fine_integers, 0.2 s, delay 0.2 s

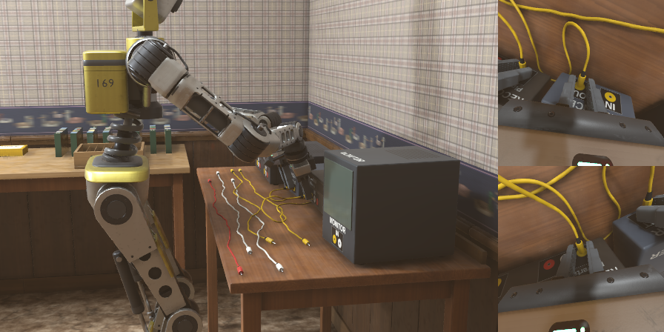R 508 9 39, 31 19 -93, 4 98 21, 20. L 481 127 41, 27 -18 -94, -6 98 -21, 21. Base. Camera 9 -1716 489, 18 96 -20, 98 -18 -1
50800,867,3928,1039,28130,2942,2029,48127,12715,4119,-1301,28566,-2888,2061,0,0,0

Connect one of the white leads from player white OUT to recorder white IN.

49275,-750,6297,1407,28123,2748,2029,47317,13142,5785,-1779,28512,-2687,2061,0,0,0
